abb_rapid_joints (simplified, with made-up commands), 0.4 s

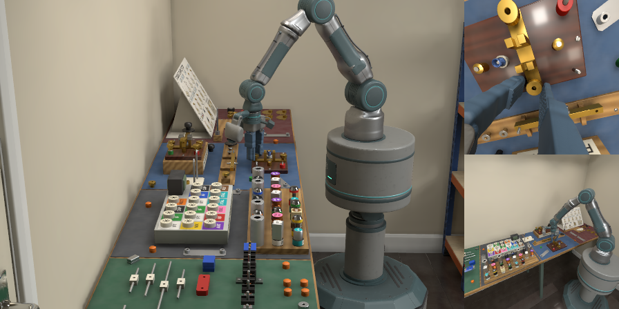R joints -17 29 115 -1 36 59, 496 137 799, 0 -1 -100, 67 75 0, 30. Torso joints 63. Base. Camera 842 2542 1626, -11 -94 -32, -99 12 -1
MoveAbsJ [-16.6,28.6,115.1,-0.7,36.1,58.9], v10, fine, tool0;
g_MoveTo 30.4;
Set_torso [63.3];
Set_base [0.0,0.0,0.0];

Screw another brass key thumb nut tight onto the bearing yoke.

MoveAbsJ [-17.5,28.1,116.0,-0.7,35.5,22.6], v30, fine, tool0;
g_MoveTo 25.4;
Set_base [0.0,-0.2,0.0];
